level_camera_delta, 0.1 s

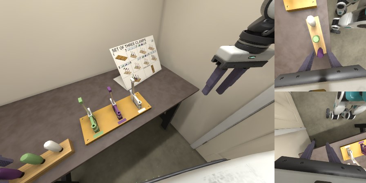R 301 268 264, 0 100 0, -100 0 -8, 50. L -431 401 23, 0 100 -1, 54 -1 -84, 55. Base. Camera 1336, 0 72 70, 100 0 0

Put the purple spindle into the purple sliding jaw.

R500500500 L500517500500500500500 B500500500
